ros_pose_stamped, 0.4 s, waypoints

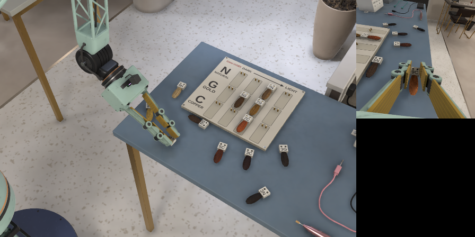R 428 524 51, 82 -2 -58, -2 -100 0, 24. Camera 914 -45 1082, -38 49 -78, 81 58 -3
pose: {position: {x: 0.4278, y: 0.5245, z: 0.0512}, orientation: {x: 0.888, y: -0.009, z: 0.460, w: 0.006}}
gripper: {position: 0.0245}

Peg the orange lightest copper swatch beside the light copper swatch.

pose: {position: {x: 0.4628, y: 0.5616, z: 0.0712}, orientation: {x: 0.881, y: 0.102, z: 0.458, w: -0.052}}
gripper: {position: 0.0000}
